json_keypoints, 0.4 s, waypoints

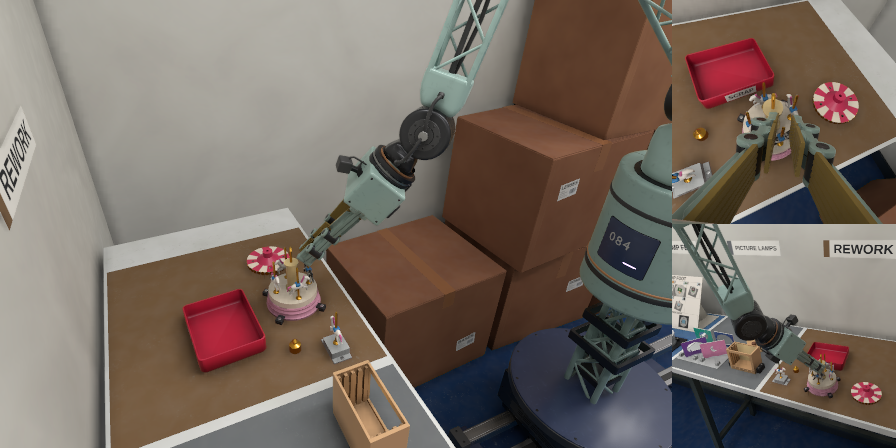R 874 -194 128, 54 -31 -79, -50 -86 0, 18. Camera 1135 501 668, -35 -76 -54, -91 42 0
{"arm": {"points": [810.0, -156.5, 221.8, 883.7, -177.6, 127.6, 864.8, -210.1, 127.6]}}

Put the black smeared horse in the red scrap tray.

{"arm": {"points": [810.0, -156.5, 221.2, 879.1, -185.2, 126.9, 869.1, -202.5, 127.0]}}
